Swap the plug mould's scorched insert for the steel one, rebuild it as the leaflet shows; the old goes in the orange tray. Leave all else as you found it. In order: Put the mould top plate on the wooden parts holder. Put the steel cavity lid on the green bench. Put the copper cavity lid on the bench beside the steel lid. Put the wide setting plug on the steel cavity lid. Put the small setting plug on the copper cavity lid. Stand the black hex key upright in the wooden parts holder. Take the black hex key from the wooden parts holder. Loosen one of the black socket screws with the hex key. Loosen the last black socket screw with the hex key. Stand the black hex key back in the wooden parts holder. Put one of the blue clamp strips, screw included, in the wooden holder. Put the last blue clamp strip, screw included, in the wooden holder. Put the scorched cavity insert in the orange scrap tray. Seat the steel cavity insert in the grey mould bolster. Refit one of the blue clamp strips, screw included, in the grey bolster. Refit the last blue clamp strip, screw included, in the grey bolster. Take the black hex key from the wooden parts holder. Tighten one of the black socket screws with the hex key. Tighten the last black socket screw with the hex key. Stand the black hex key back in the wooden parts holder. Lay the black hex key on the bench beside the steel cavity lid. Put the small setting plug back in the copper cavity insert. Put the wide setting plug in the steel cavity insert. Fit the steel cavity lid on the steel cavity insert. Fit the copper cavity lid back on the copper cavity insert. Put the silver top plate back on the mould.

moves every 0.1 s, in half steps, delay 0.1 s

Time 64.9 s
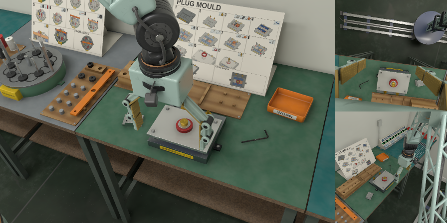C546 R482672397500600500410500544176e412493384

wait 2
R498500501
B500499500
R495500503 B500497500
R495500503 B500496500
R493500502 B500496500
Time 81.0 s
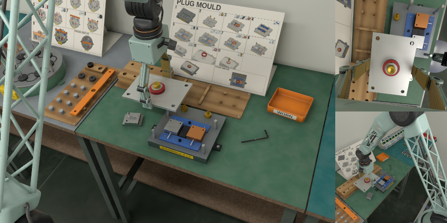C546 R469702477500600498456498410143e441523412

R444494597
R444496597
R444496597
R444494597
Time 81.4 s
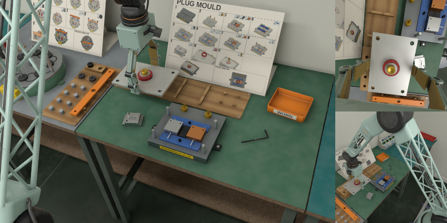C546 R457702497500600498456498410143e434528422

R447496595
R448504592504498501500
R453514582
R468528556
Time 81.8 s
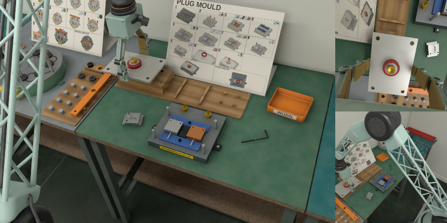C546 R446703516500600497457498410143e428536433

R484532527
R498520508
R502502501
hold
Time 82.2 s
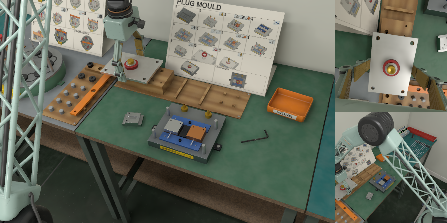C546 R443709522500600499457499410143e426542440

hold
R501502498
R501510498
R500514500
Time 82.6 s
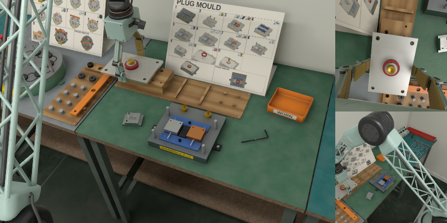C546 R443710522500600499457499410143e426542440

R502512501
hold
R501506498500500500519
hold
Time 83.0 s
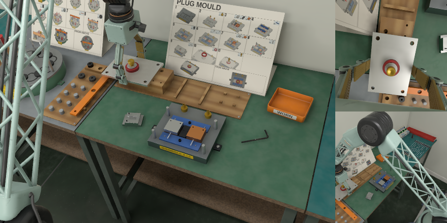C546 R443712522500600500457500410143e426543441

hold
hold
hold
hold
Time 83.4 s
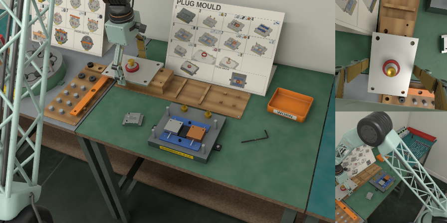C546 R443713522500600500457500410162e427544441

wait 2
R500478500500502500500
R502458494500506500489
R514448473500518500500
R527462447500532500477
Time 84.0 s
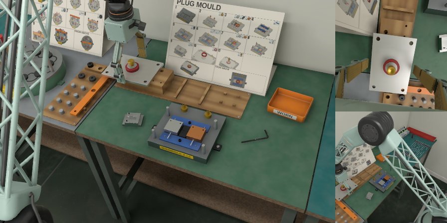C546 R443709521500600500455500411162e426541439

R540472422499546502500
R545480404498554501485
R551486398498556499500
R551486396498556499482
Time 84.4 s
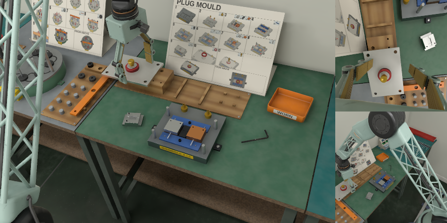C546 R451703507500600501431500428130e430532428

R551486396496556499500
R551488398496556501482
R551488398496554501500
R551486396496554501483
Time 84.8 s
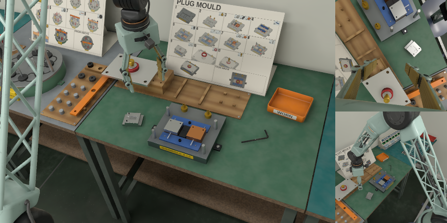C546 R461700486500600502408500461103e436523415

R551486396494556498500
R551486398494556498483
R551488398494556498500
R551488398496556499485
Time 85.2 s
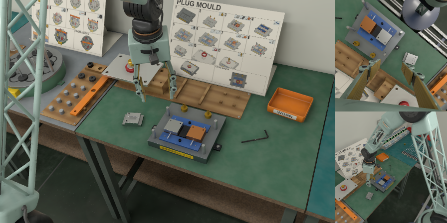C546 R471697465499600502400499500077e441517402

R547494403496552499500
R542502414496546499496
R527518445494532498500
R513528475494518498500
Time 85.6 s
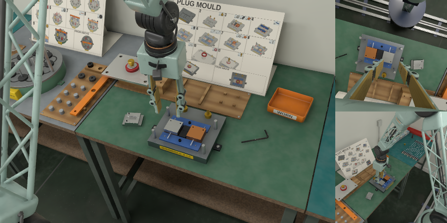C546 R481696445499600502407499536060e446512390

R504524495
R501510498496502499500
R500500500
hold
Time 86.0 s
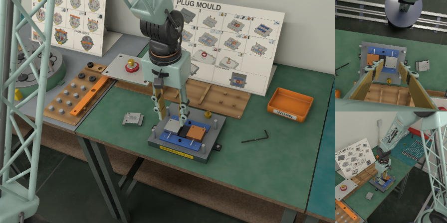C546 R483700442500600500410500544060e448514392

hold
hold
hold
R500520500
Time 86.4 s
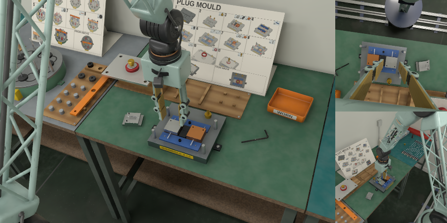C546 R483700442500600500410500544060e448514392

R500540500
R499550502
R500540500
R500524500
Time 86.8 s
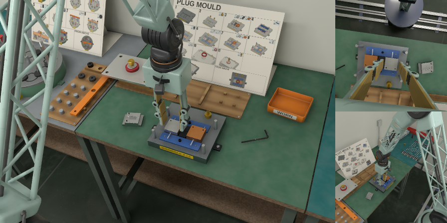C546 R483707442500600499410500544060e452517397

hold
hold
R500500500502500501478
R500500500
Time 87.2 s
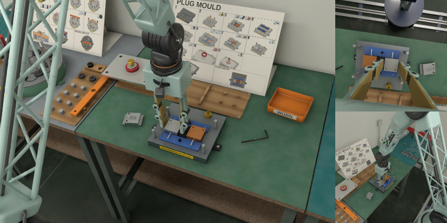C546 R483709442500600500410500544060e453519399

R500500500500500500500
hold
hold
hold
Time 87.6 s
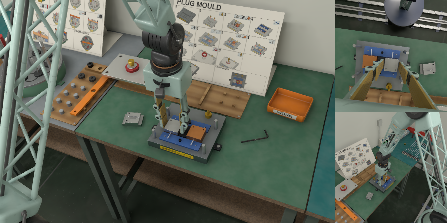C546 R483709442500600500410500544055e453519399

hold
hold
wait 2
R505480497
R512464493
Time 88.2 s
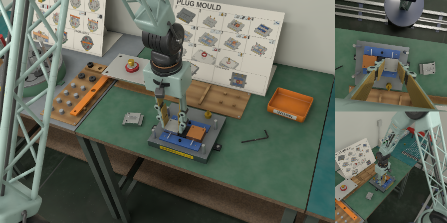C546 R483709442500600500410500544049e453519399

R539460478
R563472466
R583486454
R588494450
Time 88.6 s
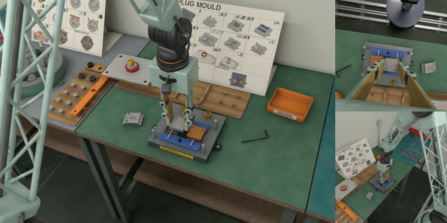C546 R490703438499600500410499544049e454516391

R591500446
R591500446
R591500446
R591500448
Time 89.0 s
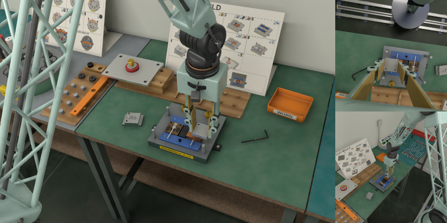C546 R508702428498600501410498544049e465517384

R591504448
R588514450
R578536457
R561554467
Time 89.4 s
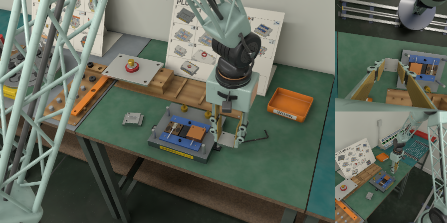C546 R527703417498600501410498544049e476520378

R536558481
R515546492
R501526498
hold
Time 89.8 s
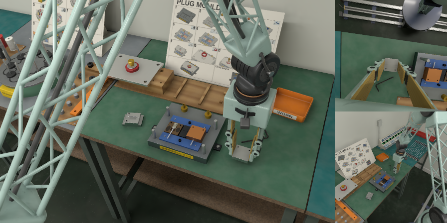C546 R535714412499600500410499544049e487527380

hold
hold
R500508500
R500514500
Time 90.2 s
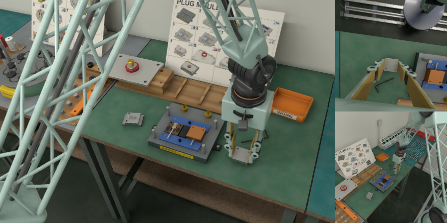C546 R535715412500600500410500544049e487527380

R502518501
R500514500
R500510500
R500504500500500500510
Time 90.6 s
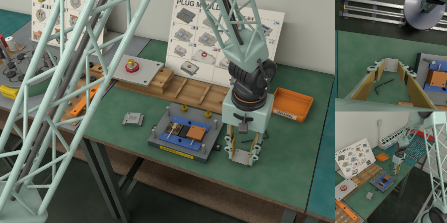C546 R535719412500600500410500544049e489530382

hold
hold
hold
hold
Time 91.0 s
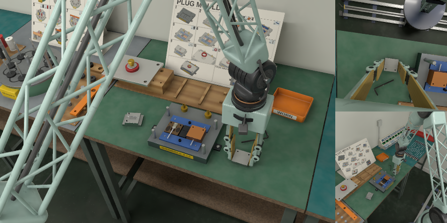C546 R535719412500600500410500544059e490530382

hold
R500478500
R498454501
R488424507
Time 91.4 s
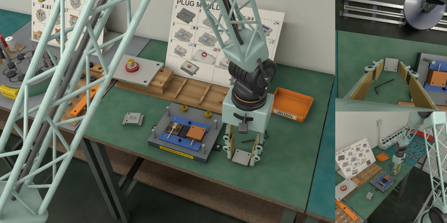C546 R535716412500600500410500544059e489529381

R474418518
R450424530
R431444541
R417468552
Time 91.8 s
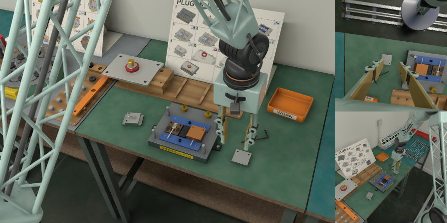C546 R528701417500600500410500544059e476519377

R410486554
R408502556
R411512552
R428530544
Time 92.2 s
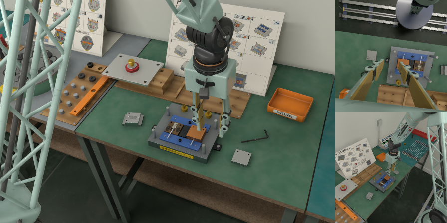C546 R510698428501600499410501544059e464515382

R448548531
R472554517
R488544505
R498526499
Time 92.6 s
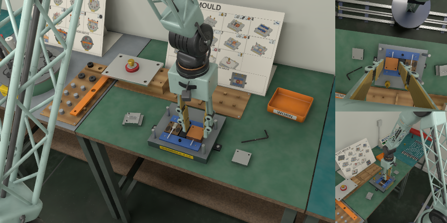C546 R501707433501600499410501544059e462518391

hold
hold
hold
hold
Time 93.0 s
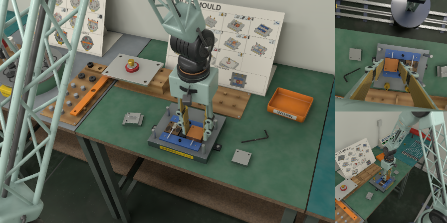C546 R501709433500600500410500544059e464520392

R500500500501500498479
hold
hold
hold
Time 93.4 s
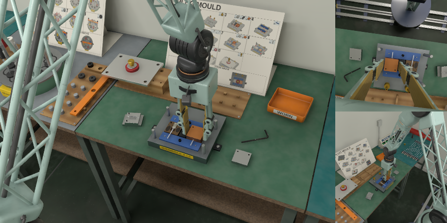C546 R501709433500600500410500544054e464520392

hold
hold
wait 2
R504484499
R514472495
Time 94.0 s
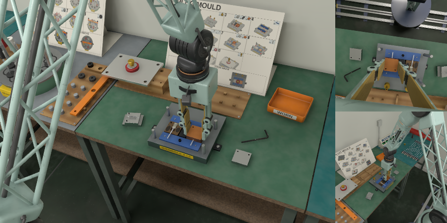C546 R501709433500600500410500544049e464520392

R540472482
R566488470
R583500461
R591506456500500500500
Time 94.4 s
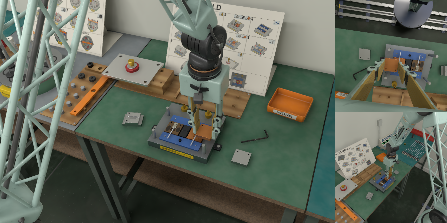C546 R510705429499600500410499544049e466518387

R596510454
R595510456
R595510456
R595512456
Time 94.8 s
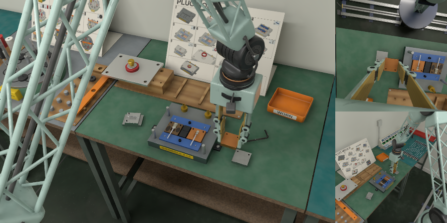C546 R530707420498600501410498544049e478522382

R595512456
R593512455
R593514457
R583518461
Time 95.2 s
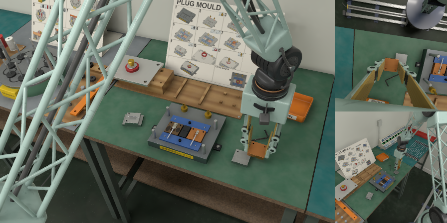C546 R549709411498600501410498544049e490528376

R559526473
R531528486
R509520496
hold
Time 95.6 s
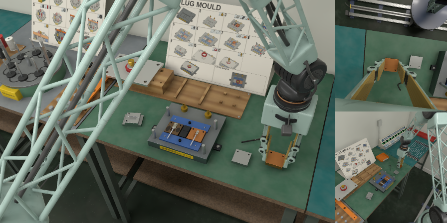C546 R560715405499600501410499544049e499534374

hold
hold
R502508501
R502514501
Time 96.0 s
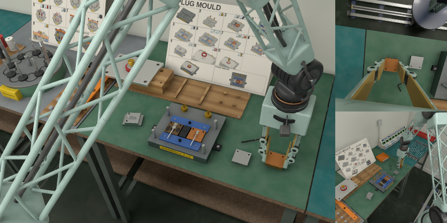C546 R560715406500600500410500544049e499534374

R502518501
R500514500
R500510500
R498504499500500500510
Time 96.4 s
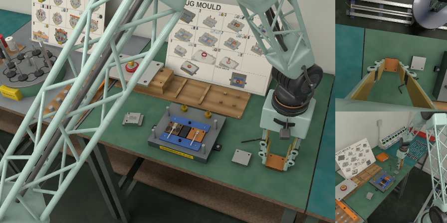C546 R560719406500600500410500544049e501536375

hold
hold
hold
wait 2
R499476502
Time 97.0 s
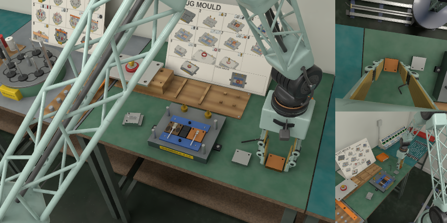C546 R560719406500600500410500544059e501536375

R495452503498500501494
R477426508
R455424515498500501489
R425436523496500501500
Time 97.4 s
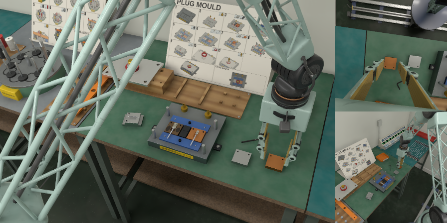C546 R558711406500600499410500544053e496531374

R409462531495500503496
R397486536495500505500
R393494535496500505495
R392498537496500505500
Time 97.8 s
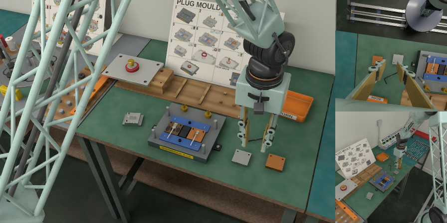C546 R541701412500600497410501544044e481522376

R393500535496500505496
R393498535496500505500
R393500535496500507495
R394500537
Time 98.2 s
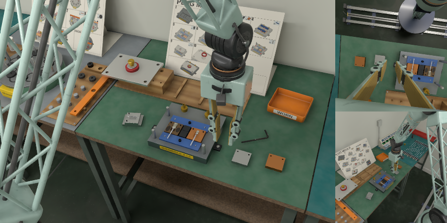C546 R519700419499600494410502544035e470518382

R394498537498500506495
R393498535496500505500
R395500536496500507497
R397504534
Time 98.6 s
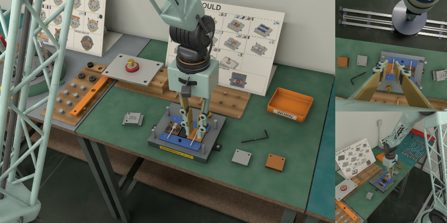C546 R497700427498600491410502544025e458515387

R409510531498500506500
R438522520
R468530510500500506500
R491522504
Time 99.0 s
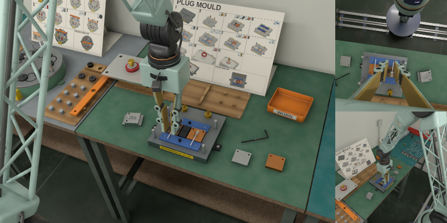C546 R479702433497599488410503544022e449515394

R498510501
hold
hold
hold
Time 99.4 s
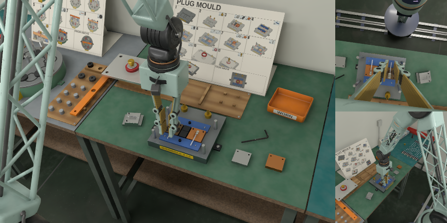C546 R478704433495599489410500544022e451516396

hold
hold
R499514502500500500494
R499526502500500500490
R499532502
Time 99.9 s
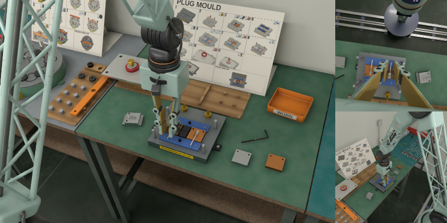C546 R478705433495599489410500544022e451517396

R498526499
R498518499
R500510500500500500488
hold
